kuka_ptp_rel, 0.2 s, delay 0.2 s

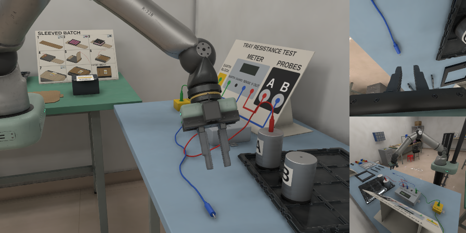R joints 57 50 27 82 -65 47 -75, 507 -507 902, 2 -52 -86, 98 -17 12, 24. Torso joints 508. Camera 253 -1042 1192, 28 91 -32, 96 -29 0

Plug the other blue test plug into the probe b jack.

PTP_REL {A1 -2.22, A2 1.48, A3 -2.90, A4 2.13, A5 -8.74, A6 0.02, A7 5.86}
